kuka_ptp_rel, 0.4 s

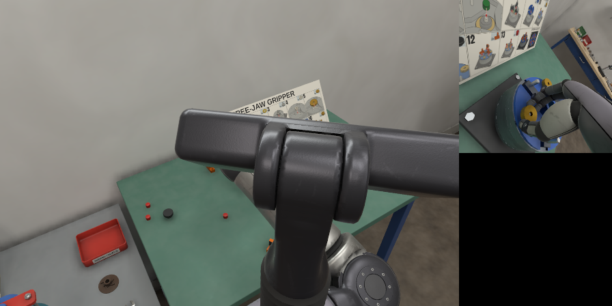R joints 120 -15 -34 94 -1 -27 83, 501 -355 962, -1 0 -100, 5 -100 -1, 20, tips 12 24 104, 20 56 105, 6 57 105, -8 34 54. Torso joints 834. Base. Camera -73 125 1721, 68 -35 -64, -50 -87 -5

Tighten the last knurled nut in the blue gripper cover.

PTP_REL {A1 -12.75, A2 9.80, A3 -6.32, A4 -30.38, A5 12.26, A6 -43.00, A7 33.81}
GRIP(4.3)
SET_thumb({thumb_x 0.7, thumb_y 6.3, thumb_z -1.8})
SET_index({index_x -0.4, index_y -2.8, index_z -0.6})
SET_middle({middle_x -0.7, middle_y -2.7, middle_z -0.9})
SET_ring({ring_x 0.0, ring_y 0.1, ring_z -1.4})
